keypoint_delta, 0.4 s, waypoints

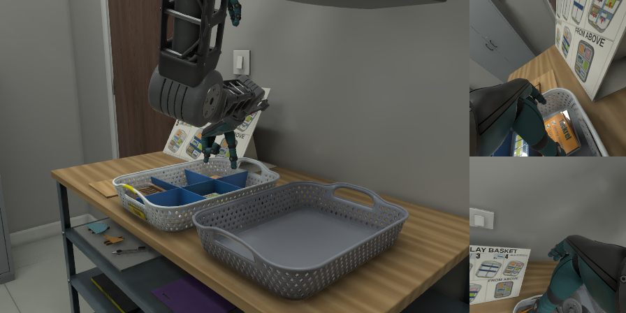R -57 -96 1184, -7 100 6, 99 7 14, 96, tips 15 -12 123, 21 106 124, 4 106 125, -13 107 122. L -43 289 1079, -1 100 -1, 77 0 -64, 61, tips 15 5 124, 15 -99 126, 6 -44 75, -10 -40 67. Base. Camera 367, 0 25 97, 100 0 0

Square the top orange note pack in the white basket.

R500500500 L500547503504499498496500503t500501501i500500500m500500500r500500500 B500500500
